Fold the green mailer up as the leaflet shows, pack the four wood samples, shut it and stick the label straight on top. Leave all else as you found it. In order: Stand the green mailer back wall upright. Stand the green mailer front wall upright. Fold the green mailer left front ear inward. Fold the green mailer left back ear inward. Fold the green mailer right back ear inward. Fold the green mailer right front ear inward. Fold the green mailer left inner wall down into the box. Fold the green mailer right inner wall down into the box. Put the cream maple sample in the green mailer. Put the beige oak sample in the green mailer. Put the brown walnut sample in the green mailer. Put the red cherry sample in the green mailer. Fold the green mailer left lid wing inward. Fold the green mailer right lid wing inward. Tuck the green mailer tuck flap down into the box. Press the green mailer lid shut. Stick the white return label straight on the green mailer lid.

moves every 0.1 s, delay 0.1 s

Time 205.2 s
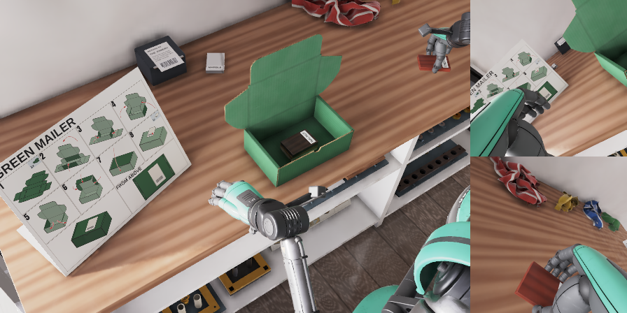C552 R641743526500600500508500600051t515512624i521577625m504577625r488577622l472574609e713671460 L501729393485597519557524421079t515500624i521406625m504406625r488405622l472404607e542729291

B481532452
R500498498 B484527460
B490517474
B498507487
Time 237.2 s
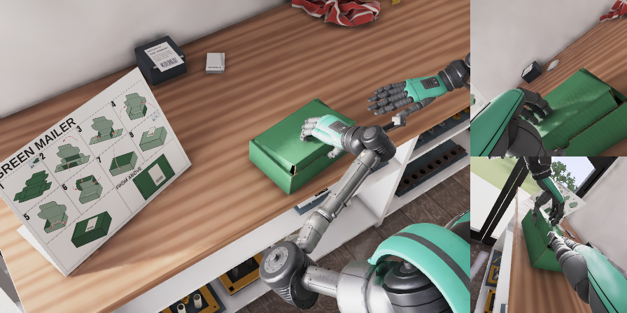C552 R607746474468594492407467483028t555604575i526642599m504651606r482646596l461623585e706692432 L554742450484596522558528423059t515489625i521417626m503415626r487421622l473421609e524725353

R502485508501500495500 L501512499491500493500m501504499
R502487507501500495500 L500504500496500496500t500496500i500503500r500504500l500502500
R502489506501499496500 L500488499500500499500t500495500i500505500m501506500
R502491504501499497500 L501470499502500501500t500495500m500505500e496490508
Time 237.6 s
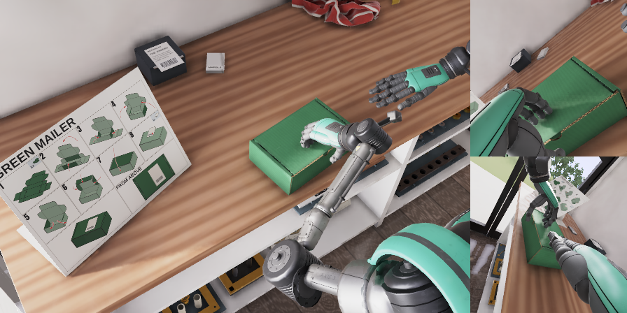C552 R609741477475597493405475482027t555604575i526641600m504651606r482647596l461623585e705690433 L554746449491599512559515421055t515488625i521418626m504418625r487423622l473422609e526725355

R502492503501500497500 L501456499504500503500t500495500i500505500m500505500e495486513
R501493503500500497500 L502455499504500503500t500496500i500505500m500505500e497486514
R500496502 L501472499502500502500t500496500i500503500m500501500
L500489500t500498500i500502500m500502500
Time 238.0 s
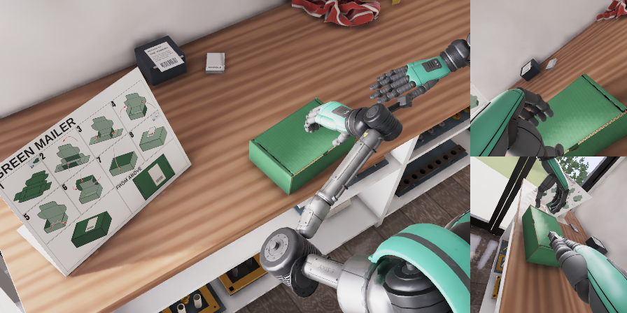C552 R609738479479598494404478481027t555604575i526641600m504651606r482647596l461623585e704689434 L555729449488598517559521422043t515482625i521425626m504424625r487425622l473423609e525720359

Lt500497500i500503500
Lt500500499i500501500
L494500499t500497500i500504500m500503500r500504500l500504500
L473500494502499502500t500496500i500506500m500505500r500506500l500506500
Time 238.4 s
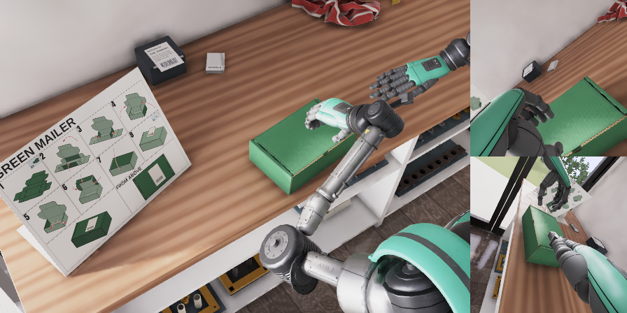C552 R609738479479598494404479481027t555604575i526641600m504651606r482647596l461623585e704689435 L555728449488598517558521422039t515480624i521427626m504425625r487425622l473423609e525719360

L452500489504498504500r500506500l500506500
L441500487505497505500t500496500i500504500m500505500r500505500l500505500
L440500487506497505500t500499500m499500500e472494461
L441499487506497505500t500495499i500504499m500501500e474491461
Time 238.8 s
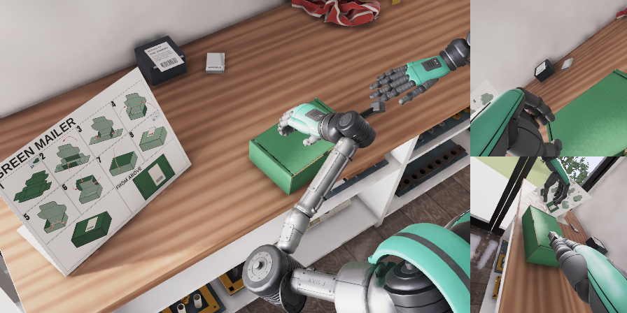C552 R609738479479598494404478481027t555604575i526641600m504651606r482647596l461623585e704689434 L534728445482596522560529425028t515475624i521433626m504431625r487432622l473430609e516719349

R501500500 L442499487505497504500t500498500i500501500m500502500e478490462
L442499488505497504500t500498500i500501500m500501500e482490463
L441500488505497505500t500494499i500502499m500502499e484488464
L441500487505497505500t499500500i500499500m500501500
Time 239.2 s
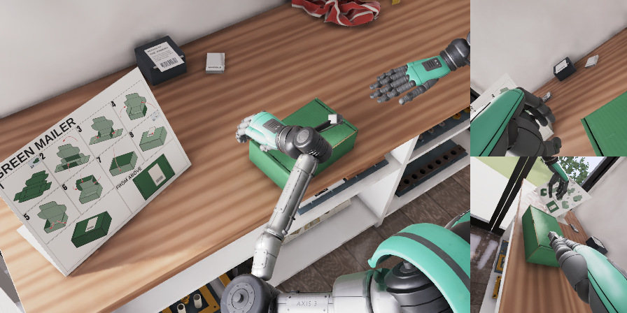C552 R610738479479598494404478481027t555604575i526641600m504651606r482647596l461623585e704689434 L509727440475593528561538430024t515473624i521435626m504432625r487433622l473431609e506715333

L441499487505497505500t500501500
L442500487505497505500
L442499488505497505500
L442500488505497505500e494487479
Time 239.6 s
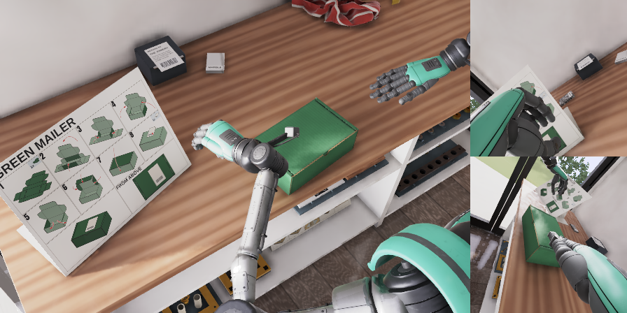C552 R609738479479598494404478481027t555604575i526641600m504651606r482647596l461623585e704689434 L483727435467588533561547436024t515472624i521434625m504433625r487433622l473431609e502710319

L441500488505497505500e495487482
L441500487505497505500
L447499488505497504500
L469499493
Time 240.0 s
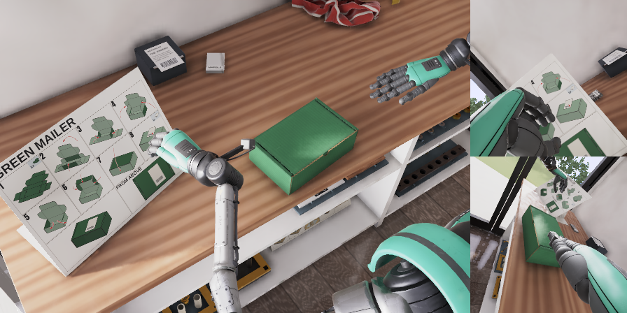C552 R609738479479598494404478481027t555604575i526641600m504651606r482647596l461623585e704689434 L458727430460583538560555442024t515473624i521434626m504433625r487433622l473431609e500705312

L490500498
L500499500501500501500
hold
hold
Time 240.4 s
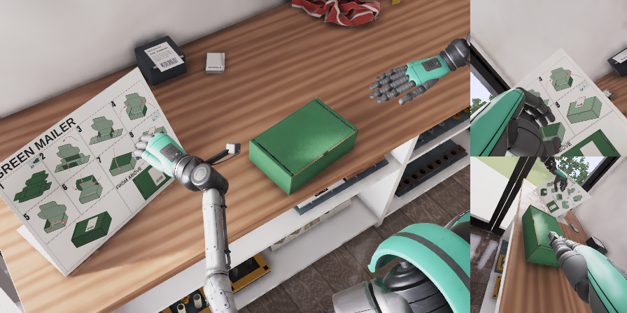C552 R610738479479598494404478481027t555604575i526641600m504651606r482647596l461623585e704689434 L453727429458582540559558444024t515473624i521434626m504433625r487433622l473431609e500704310

hold
hold
B495499497
B483495489
B470491481
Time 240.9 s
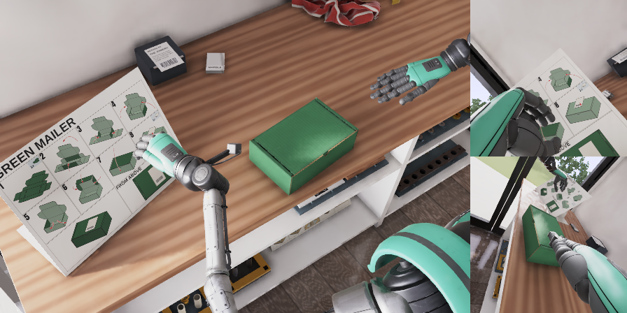C552 R611738478480598494404479482027t555604575i526641600m504651606r482647596l461623585e705689434 L454728429459582540559557443024t515473624i521434626m504433625r487433622l473431609e500705310

B465490479
B471492483
B486496491
R494502504500500499500 B503497491
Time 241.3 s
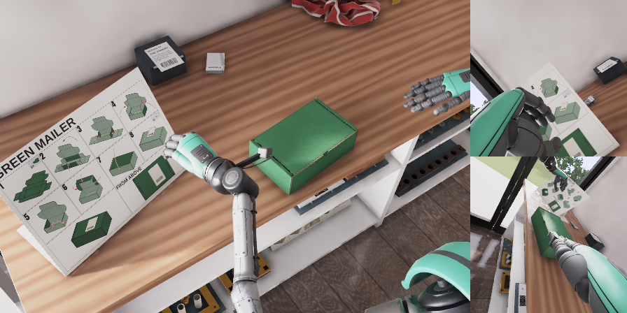C552 R631737467478597496403478487027t555604575i526641600m504651605r482647596l461623585e719689420 L471725427460581543555559441024t515473624i521434626m504433625r487433622l473431609e508705308

B515495483
B519492476
B515493480
B507496490
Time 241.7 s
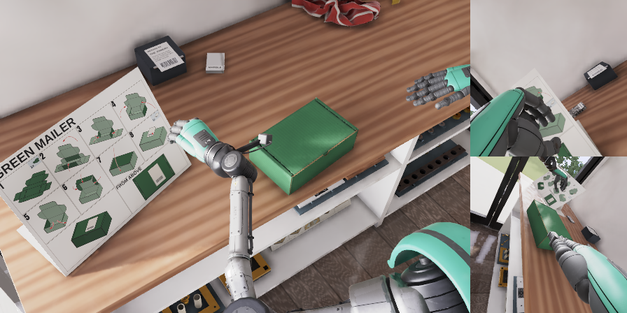C552 R634738476480598496403479492028t555604575i526641600m504651605r482647596l461623585e723689420 L472728443463582544553557437024t515473624i521434626m504433625r487433622l473431609e507705317

B506499496
B513501494
B524501490
B531500488
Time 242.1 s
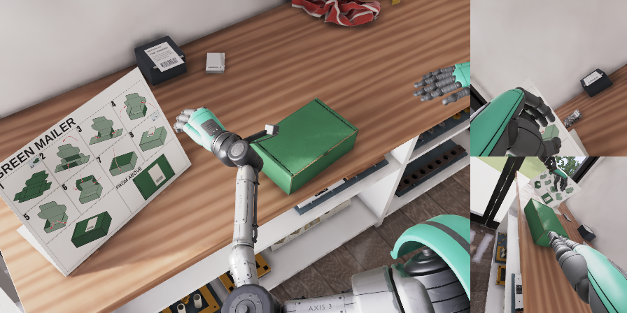C552 R637736477479598498403479493028t555604575i526641600m504651605r482647596l461623585e724689422 L475726448464581546551558437024t515473624i521434626m504433625r487433622l473431609e506705325

B534499487
B532499487
B526500489
B518500493
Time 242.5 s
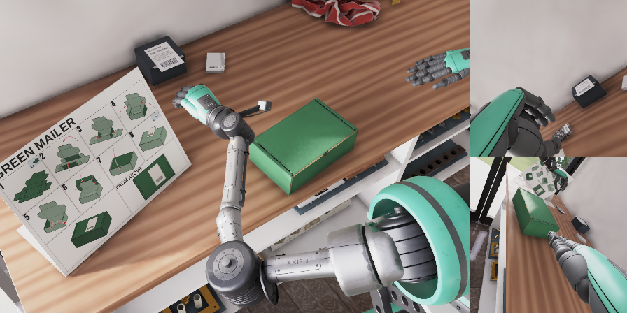C552 R636738492479598497402479498028t555604575i526641600m504651605r482647596l461623585e722689430 L473728470466582546549557434024t515473624i521434626m504433625r487433622l473431609e500705342

B509500497
L501499498500500500500 B505501498
B508502498
B516502497
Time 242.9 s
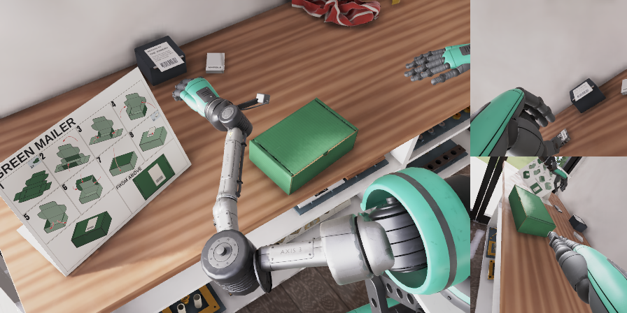C552 R636738495479598498402479498028t555604575i526642600m504651605r482647596l461623585e721689434 L473727474466582546548558434024t515473624i521434626m504433625r487433622l473431609e497705349

B523503495
B530504494
L498502503 B534505493
B537505493
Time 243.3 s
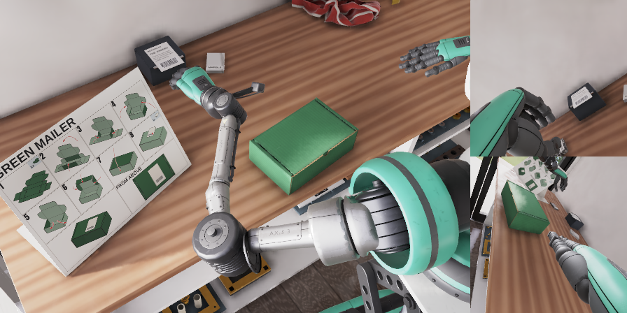C552 R633738504479598498402479500028t555604575i526642599m504651605r482647596l461623585e717689440 L469727485467582547547558433024t515473624i521434626m504433625r487433622l473431609e493705358

B538506492
B538506492
B536505492
B533504493
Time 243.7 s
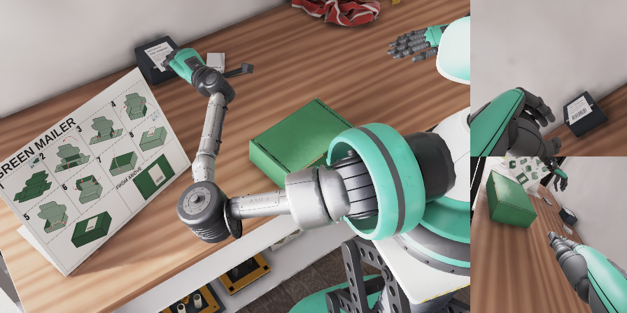C552 R628738518479598499402479502028t555604575i526642599m504651605r482647596l461623585e711689452 L464727503468582548546557432024t515473624i521434626m504433625r487433622l473431609e485705375

B529504494
B523503495
B516502497
B508501498
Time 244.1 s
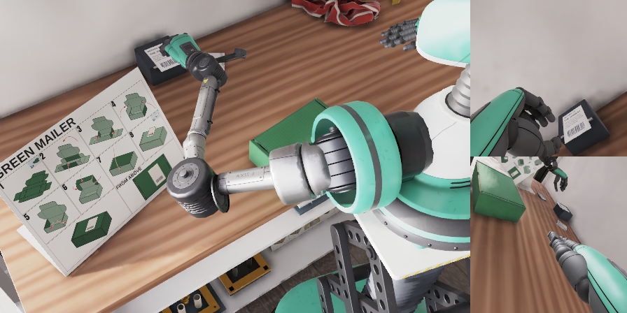C552 R625738528479598499402479504028t555604575i526642599m504651605r482647596l461623585e706689462 L461728516469582548545557431024t515473624i521434626m504433625r487433622l473431609e479705389

Rm500500499
hold
hold
Rm500505494
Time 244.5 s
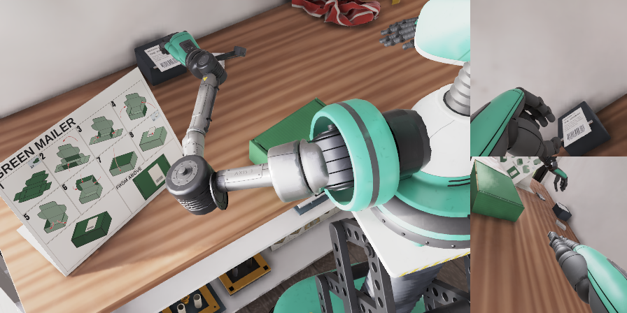C552 R625737528479598499402479504027t555604575i526642599m504648608r482647596l461623585e706689463 L461727517469582548544558431024t515473624i521434626m504433625r487433622l473431609e478705391

Rm500505494
hold
hold
hold
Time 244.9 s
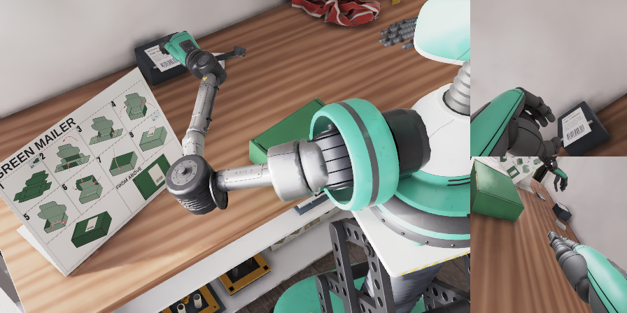C552 R625738529479598499402479504028t555604575i526642599m504650606r482647596l461623585e706689463 L460727517469582548544557431024t515473624i521434626m504433625r487433622l473431609e478705391

L500514500509499506500
L501530502517499511500
L502538502519500512500
L500535502518500512500e529541499
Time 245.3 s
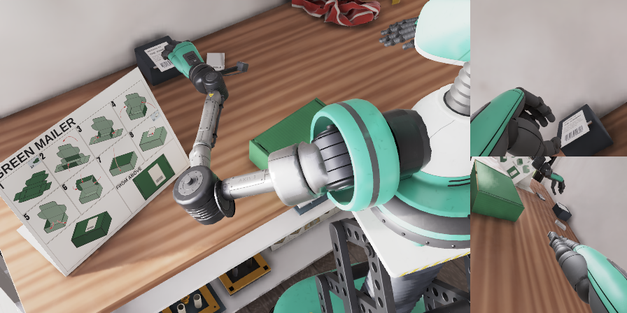C552 R625738529479598499402479504028t555604575i526642599m504650606r482647596l461623585e706689463 L460734518461570560539571442024t515473624i521434626m504433625r487433622l473431609e481711389

L498532505517500512500e528534507
L494529511515500510500e524524519
L491523516511500507500
L490513518506500504500
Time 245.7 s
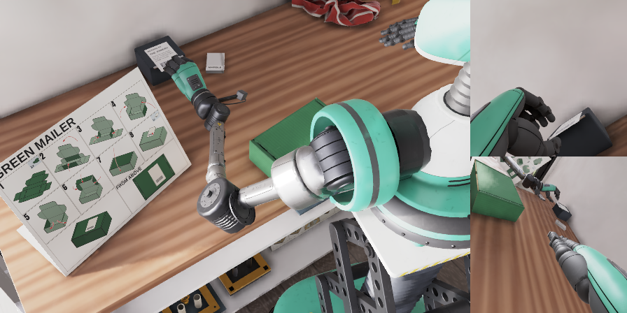C552 R625738528479598499402479504028t555604575i526642599m504650606r482647596l461623585e706689463 L458746522452548573527588460024t515473624i521434626m504433625r487433622l473431609e492725392

L489505518503500502500
L488501518
L490499514t500496500i500506500m500505500r500506500l500505500
L495499507
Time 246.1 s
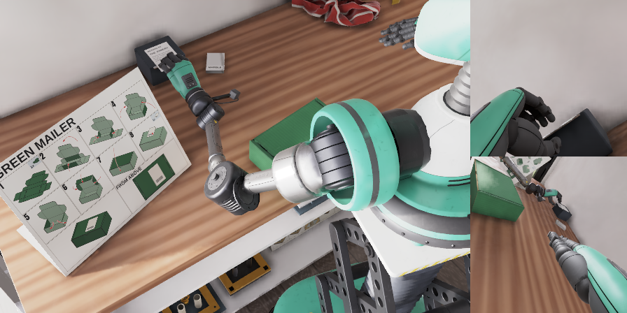C552 R625738529479598499402479504028t555604575i526642599m504650606r482647596l461623585e706689463 L453748530450543575524590464024t515473624i521434626m504433625r487433622l473431609e496726404

L499500502i500506500m500505500r500506500
Lt500497500i500506500m500505500r500506500l500504500
Lt500497500i500506500m500505500r500506500l500504500
Lt500497500i500506499m500505500r500506499l500504500
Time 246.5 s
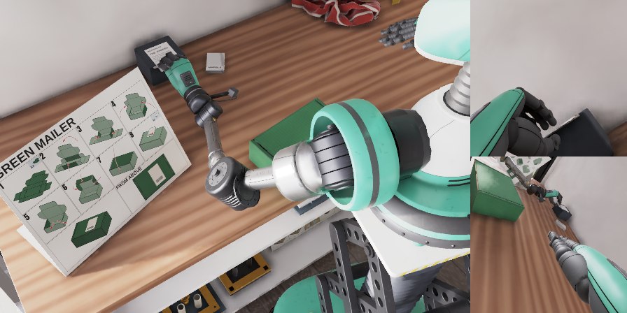C552 R625738529479598499402479504028t555604575i526642599m504650606r482647596l461623585e706689463 L452748531450544575524590464012t515468624i521442626m504440625r487441622l473437609e496725406

Lt500496500i500507499m500505500r500506499l500504500
Li500505500m500505500r500505500l500504500
Lt499496500m500505500l500504500
Lt499498500i500500499m500504500l500505500
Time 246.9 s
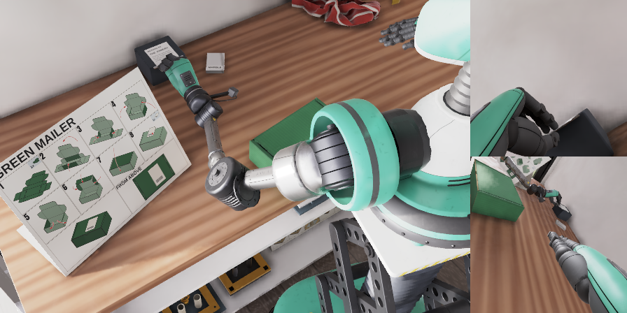C552 R625738529479598499402479504028t555604575i526642599m504650606r482647596l461623585e706689463 L453748531450544575524590464002t515465624i521448626m504446625r487448622l473442609e496725406

Lt500496499i500503499m500500499r500504500l500508500
Lt501493498i500504498m500500499
hold
Lt501492498i499506499m500502500r501503499
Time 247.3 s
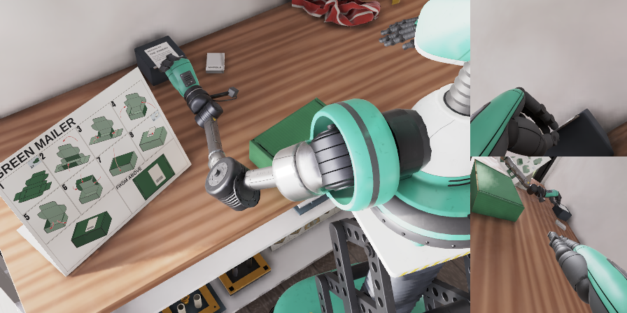C552 R625738529479598499402479504028t555604575i526642599m504650606r482647596l461623585e706689463 L453748531450543575524590464000t515464624i521449625m504448625r487451622l472450609e496725406

hold
Lt500493498
hold
L501498498
L503494495t500492498
